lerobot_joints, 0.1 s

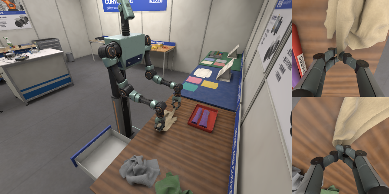R joints 13 -8 72 -7 -85 -51, 486 -178 890, 0 0 -100, 59 80 0, 0, tips 0 -1 141, 12 -3 143, -12 -6 144. L joints 13 -8 71 -5 -84 2, 485 166 886, 0 -5 -100, -100 0 0, 0, tips 0 4 146, 12 -4 148, -12 -3 146. Torso joints 934. Base. Camera 819 -876 1716, -46 70 -55, 84 55 -2
{"right_j1.pos": 13.1, "right_j2.pos": -7.6, "right_j3.pos": 72.2, "right_j4.pos": -7.3, "right_j5.pos": -85.1, "right_j6.pos": -51.2, "right_grip.pos": 0, "right_thumb_x.pos": 0.0, "right_thumb_y.pos": -0.5, "right_thumb_z.pos": 141.2, "right_index_x.pos": 11.5, "right_index_y.pos": -3.4, "right_index_z.pos": 143.1, "right_middle_x.pos": -11.5, "right_middle_y.pos": -5.7, "right_middle_z.pos": 143.5, "left_j1.pos": 13.0, "left_j2.pos": -7.7, "left_j3.pos": 71.5, "left_j4.pos": -4.8, "left_j5.pos": -84.3, "left_j6.pos": 2.4, "left_grip.pos": 0, "left_thumb_x.pos": 0.0, "left_thumb_y.pos": 4.3, "left_thumb_z.pos": 146.0, "left_index_x.pos": 11.5, "left_index_y.pos": -4.3, "left_index_z.pos": 148.0, "left_middle_x.pos": -11.5, "left_middle_y.pos": -2.8, "left_middle_z.pos": 146.4, "t1.pos": 933.7, "forward.pos": 0.0, "left.pos": 0.0, "turn_left.pos": 0.0}

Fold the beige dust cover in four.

{"right_j1.pos": 12.7, "right_j2.pos": -8.0, "right_j3.pos": 74.6, "right_j4.pos": -7.7, "right_j5.pos": -87.2, "right_j6.pos": -44.4, "right_grip.pos": 0, "right_thumb_x.pos": 0.0, "right_thumb_y.pos": 15.1, "right_thumb_z.pos": 131.3, "right_index_x.pos": 11.5, "right_index_y.pos": -16.0, "right_index_z.pos": 135.4, "right_middle_x.pos": -11.5, "right_middle_y.pos": -19.6, "right_middle_z.pos": 134.8, "left_j1.pos": 12.6, "left_j2.pos": -7.8, "left_j3.pos": 74.6, "left_j4.pos": -5.0, "left_j5.pos": -87.1, "left_j6.pos": 2.2, "left_grip.pos": 0, "left_thumb_x.pos": 0.0, "left_thumb_y.pos": -23.7, "left_thumb_z.pos": 128.2, "left_index_x.pos": 11.5, "left_index_y.pos": 20.4, "left_index_z.pos": 134.6, "left_middle_x.pos": -11.5, "left_middle_y.pos": 17.8, "left_middle_z.pos": 134.7, "t1.pos": 933.6, "forward.pos": 0.0, "left.pos": 0.1, "turn_left.pos": 0.0}
